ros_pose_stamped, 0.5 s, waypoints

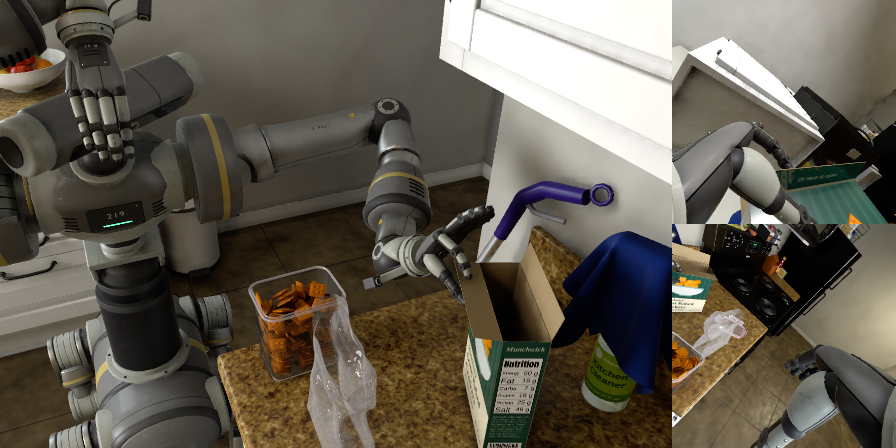R 431 28 1322, 0 0 -100, 100 0 0, 81, tips 13 -10 103, 18 89 104, 3 90 105, -11 90 102, -24 88 86. L 658 427 1147, 99 13 -3, -2 -6 -100, 80, tips 13 10 103, 17 -36 98, 4 -128 86, -15 -122 82, -33 -104 71. Camera 1166 9 1637, -77 33 -55, 39 92 0
right_pose: {position: {x: 0.4306, y: 0.0283, z: 1.3223}, orientation: {x: 0.708, y: 0.706, z: 0.000, w: 0.001}}
right_gripper: {position: 0.0806}
right_thumb: {thumb_x: 0.0125, thumb_y: -0.0104, thumb_z: 0.1033}
right_index: {index_x: 0.0178, index_y: 0.0890, index_z: 0.1043}
right_middle: {middle_x: 0.0033, middle_y: 0.0896, middle_z: 0.1053}
right_ring: {ring_x: -0.0106, ring_y: 0.0899, ring_z: 0.1022}
right_little: {little_x: -0.0237, little_y: 0.0878, little_z: 0.0858}
left_pose: {position: {x: 0.6577, y: 0.4268, z: 1.1475}, orientation: {x: -0.553, y: 0.458, z: -0.472, w: 0.511}}
left_gripper: {position: 0.0800}
left_thumb: {thumb_x: 0.0126, thumb_y: 0.0105, thumb_z: 0.1032}
left_index: {index_x: 0.0172, index_y: -0.0358, index_z: 0.0979}
left_middle: {middle_x: 0.0038, middle_y: -0.1284, middle_z: 0.0856}
left_ring: {ring_x: -0.0147, ring_y: -0.1219, ring_z: 0.0819}
left_little: {little_x: -0.0325, little_y: -0.1044, little_z: 0.0707}

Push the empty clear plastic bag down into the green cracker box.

right_pose: {position: {x: 0.4307, y: 0.0284, z: 1.3223}, orientation: {x: 0.708, y: 0.706, z: 0.000, w: 0.001}}
left_pose: {position: {x: 0.6503, y: 0.4124, z: 1.1884}, orientation: {x: -0.707, y: 0.371, z: -0.397, w: 0.453}}
left_gripper: {position: 0.0806}
left_thumb: {thumb_x: 0.0145, thumb_y: 0.0108, thumb_z: 0.1031}
left_index: {index_x: 0.0178, index_y: -0.0910, index_z: 0.1036}
left_middle: {middle_x: 0.0037, middle_y: -0.0908, middle_z: 0.1053}
left_ring: {ring_x: -0.0106, ring_y: -0.0905, ring_z: 0.1023}
left_little: {little_x: -0.0238, little_y: -0.0883, little_z: 0.0856}
